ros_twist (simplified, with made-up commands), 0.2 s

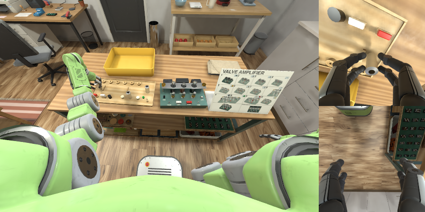R 217 -593 869, 0 0 -100, 100 3 0, 126, tips 18 -74 147, 18 74 147, -18 74 147, -18 -74 147. L 643 516 851, 17 6 -98, -30 95 0, 26, tips 19 21 146, 18 -21 146, -18 -24 147, -18 23 147. Base. Camera 101 3 1476, 52 2 -86, 4 -100 0

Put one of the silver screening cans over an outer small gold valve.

right_twist: {linear: {x: 0.000, y: 0.000, z: 0.000}, angular: {x: 0.00, y: 0.00, z: 0.00}}
right_gripper: {position: 0.126}
right_thumb: {thumb_x: 0.000, thumb_y: 0.000, thumb_z: 0.000}
right_index: {index_x: 0.000, index_y: 0.000, index_z: 0.000}
right_middle: {middle_x: 0.000, middle_y: 0.000, middle_z: 0.000}
right_ring: {ring_x: 0.000, ring_y: 0.000, ring_z: 0.000}
left_twist: {linear: {x: 0.001, y: 0.001, z: 0.103}, angular: {x: 0.00, y: 0.00, z: 0.00}}
left_gripper: {position: 0.028}
left_thumb: {thumb_x: 0.000, thumb_y: 0.000, thumb_z: 0.000}
left_index: {index_x: 0.000, index_y: 0.000, index_z: 0.000}
left_middle: {middle_x: 0.000, middle_y: 0.000, middle_z: 0.000}
left_ring: {ring_x: 0.000, ring_y: 0.000, ring_z: 0.000}
cmd_vel: {linear: {x: 0.000, y: 0.000}, angular: {z: 0.00}}
